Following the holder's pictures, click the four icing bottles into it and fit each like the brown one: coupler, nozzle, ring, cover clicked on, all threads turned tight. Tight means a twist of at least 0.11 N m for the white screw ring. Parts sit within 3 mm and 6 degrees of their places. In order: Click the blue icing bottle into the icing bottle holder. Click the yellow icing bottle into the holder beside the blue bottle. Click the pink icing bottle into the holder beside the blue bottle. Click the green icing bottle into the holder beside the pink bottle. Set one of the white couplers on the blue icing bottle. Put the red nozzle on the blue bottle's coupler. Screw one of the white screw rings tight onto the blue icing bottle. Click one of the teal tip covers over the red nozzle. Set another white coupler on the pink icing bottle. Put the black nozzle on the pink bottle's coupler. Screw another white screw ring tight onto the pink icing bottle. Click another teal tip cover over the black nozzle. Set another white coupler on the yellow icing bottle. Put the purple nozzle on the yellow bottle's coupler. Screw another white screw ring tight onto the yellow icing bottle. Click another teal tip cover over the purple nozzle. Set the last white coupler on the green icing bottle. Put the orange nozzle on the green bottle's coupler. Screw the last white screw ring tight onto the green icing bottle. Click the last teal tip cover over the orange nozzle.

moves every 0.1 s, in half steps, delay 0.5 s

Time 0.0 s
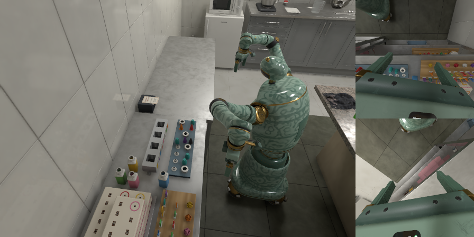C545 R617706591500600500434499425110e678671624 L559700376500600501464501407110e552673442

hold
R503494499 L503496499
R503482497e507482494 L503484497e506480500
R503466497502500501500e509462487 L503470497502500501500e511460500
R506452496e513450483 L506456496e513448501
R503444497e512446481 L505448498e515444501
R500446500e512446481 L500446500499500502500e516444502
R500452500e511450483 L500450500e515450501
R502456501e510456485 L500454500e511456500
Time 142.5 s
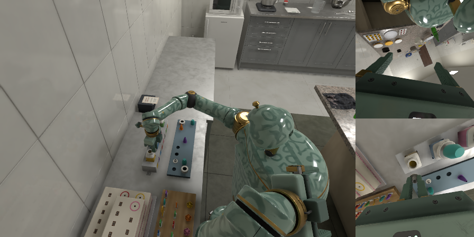C545 R467723418500600499525501597014e518680467 L574609293580548535496446584110e523653286

R504506501
R504512501
R503518500
R503520500
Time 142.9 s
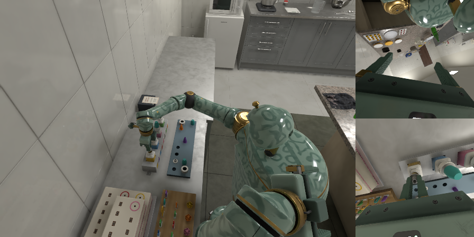C545 R464725419499600499515501599014e517681466 L574609293580548535496446584110e523653286

R501516501
R500508500
hold
hold
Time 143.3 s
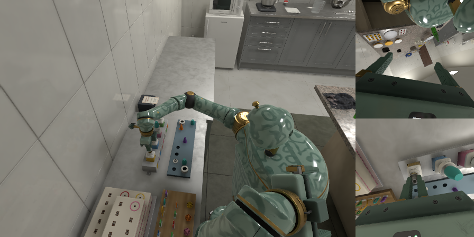C545 R464727419499600499515501599014e518682466 L574609293580548535496446584110e523653286

R503500500
hold
R501500501500500500512
R500498500
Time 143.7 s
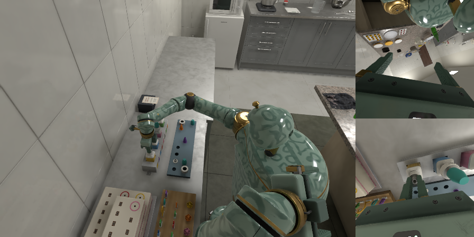C545 R464730419499600499515501599014e518683467 L574609293580548535496446584110e523653286

hold
hold
R503496500
R503480500
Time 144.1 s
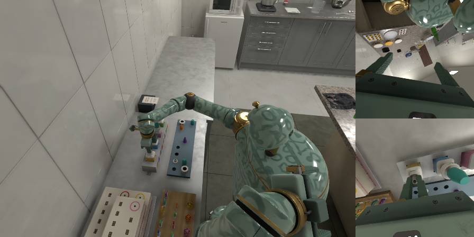C545 R464730419499600499515501599025e518683467 L574609293580548535496446584110e523653286

R506464503500498500515
R527460521500488500500
R555468541500476500500
R572490556500470500500
R577512559499468499500
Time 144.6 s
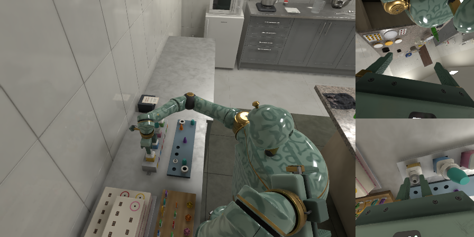C545 R464729419500600499515501599026e518682467 L574609293580548535496446584110e523653286

R579526560499468499500
R577532559500468500500
R577534559501468499500
R576538557500468497500
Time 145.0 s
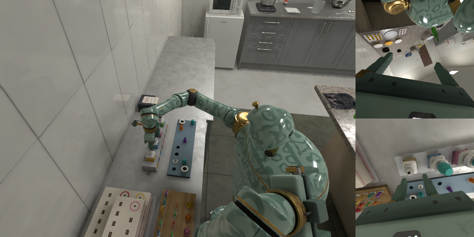C545 R472722425499600499503501600041e526679476 L574609293581548535496446584110e523653286

R575540556500470497500
R575540556500470500500
R570542554500470500500
R566542550500470500500
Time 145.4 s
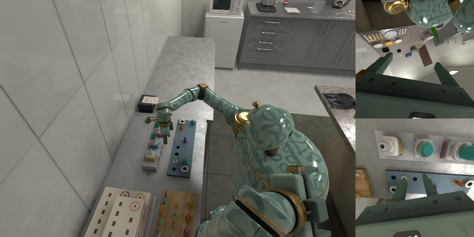C545 R488728437498600499479501598041e542682489 L574609293580548535496446584110e523653286

R549536536501472499500
R531524523501478499500
R514512511500488500500
hold
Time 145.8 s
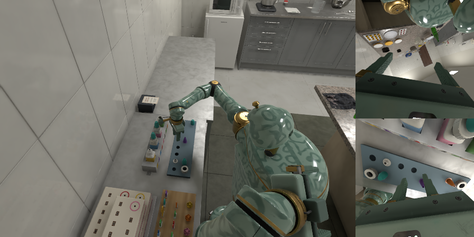C545 R504737450499600499457500590041e562683497 L574609293580548535496446584110e523653286

hold
hold
R500524500
R500546500
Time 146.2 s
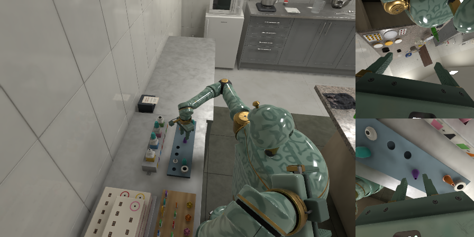C545 R513743456499600500442500581041e571682499 L574609293580548535496446584110e523653286

R500550500
R500544500
R503528500
R500512500500500500500
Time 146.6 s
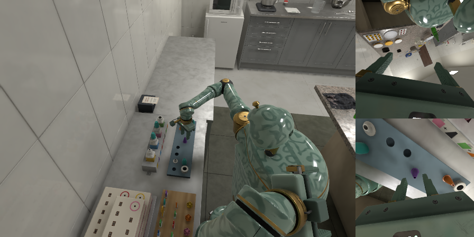C545 R513744457499600499441500581041e572682499 L574609293580548535496446584110e523653286

R500504500
hold
hold
R501498501500500500476
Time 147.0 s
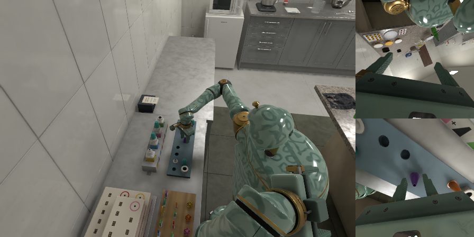C545 R513755457499600499441500581041e570683499 L574609293580548535496446584110e523653286

hold
hold
hold
R501496499500498500500
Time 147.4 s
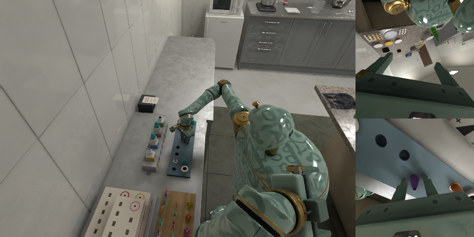C545 R513756457500600499441500581041e569683499 L574609293580548535496446584110e523653286

R499480496500494500500
R493460493500490500500
R475440480500482500500
R455430466500476500500
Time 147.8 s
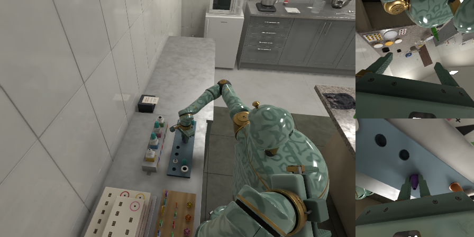C545 R513756457500600499441500581020e570683499 L574609293580548535496446584110e523653286

R441432454500472500500
R435438449500470500500
R433444446500470500500e414492470
R430450446500470500500e411484461
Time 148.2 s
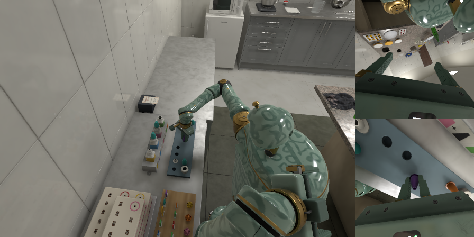C545 R511748455499600499435500576020e568683498 L575609293580548535496446584110e523653286

R427454443501470501500
R426458441501470501500
R426464441499472501500
R426470441499472501500
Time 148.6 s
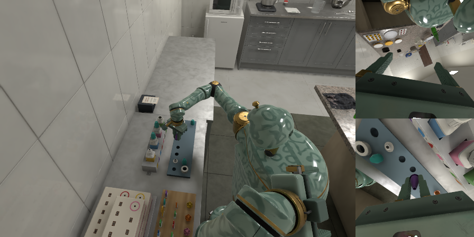C545 R499736446500600499421500562020e555684495 L574609293580548535496446584110e523653286

R426478441500470503500
R427488443500470503500
R444502457500474503500
R466512474500480503500
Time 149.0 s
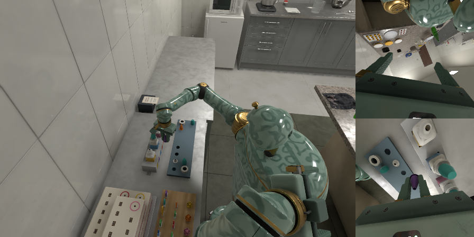C545 R481725432501600499408501540020e532679482 L574609293580548535496446584110e523653286

R485510490499488501500
hold
R500500500500500500500
hold
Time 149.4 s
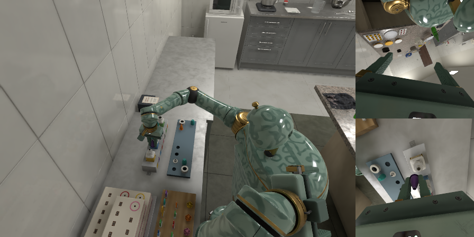C545 R466723420500600499402500520020e519676468 L574609293580548535496446584110e523653286

hold
R501506501
R501512501
R501518499
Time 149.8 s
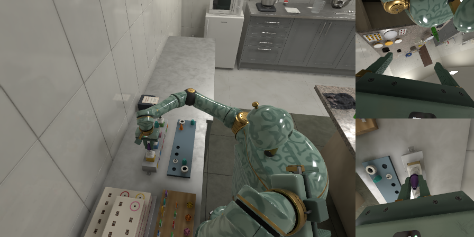C545 R464724419500600499401500515020e518676467 L574609293580548535496446584110e523653286

R501522499
R500518500
R501510501
hold
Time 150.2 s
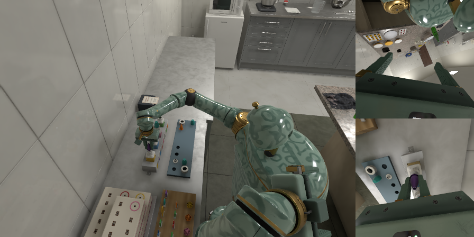C545 R464725419500600499401500515020e518677467 L574609293580548535496446584110e523653286

hold
hold
R500500500500500500516
hold
